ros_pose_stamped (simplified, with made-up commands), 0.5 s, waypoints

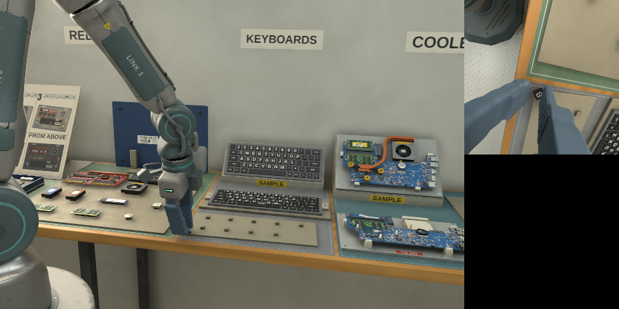R 394 -72 26, 19 8 -98, 89 40 21, 18. Base. Camera -217 -658 427, 77 58 -27, 60 -80 2
pose: {position: {x: 0.3939, y: -0.0718, z: 0.0258}, orientation: {x: 0.539, y: 0.835, z: 0.085, w: 0.061}}
gripper: {position: 0.0180}
base: {forward: 0.0000, left: 0.0000, turn_left: 0.000}

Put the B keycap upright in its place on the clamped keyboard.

pose: {position: {x: 0.3874, y: -0.0622, z: 0.0246}, orientation: {x: 0.229, y: 0.964, z: 0.133, w: 0.036}}
base: {forward: 0.0001, left: 0.0004, turn_left: 0.000}
